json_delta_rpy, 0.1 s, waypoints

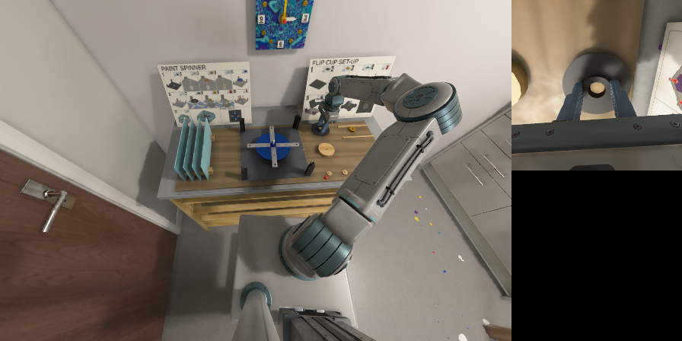R 635 -146 34, 1 0 -100, 98 19 1, 36. Base. Camera -9 153 660, 51 3 -86, 5 -100 0

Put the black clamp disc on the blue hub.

{"arm": {"position": {"x": -8.9, "y": 14.7, "z": 39.3}, "rotation": {"roll": -0.2, "pitch": 0.2, "yaw": -0.5}, "grip": 0.28}, "base": {"forward": 0.2, "left": 0.0, "turn_left": 0.0}}
